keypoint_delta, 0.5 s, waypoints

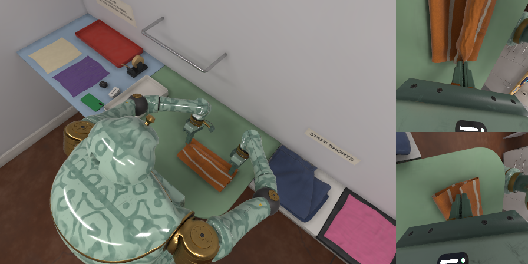R 154 1064 407, -34 86 -37, -57 -50 -65, 3. L -54 1063 573, -32 87 -37, -57 -49 -65, 2. Base. Camera 1129, 0 86 51, 100 1 0

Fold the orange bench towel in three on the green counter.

R523533525488492488494495495 L523535526494493492488490485
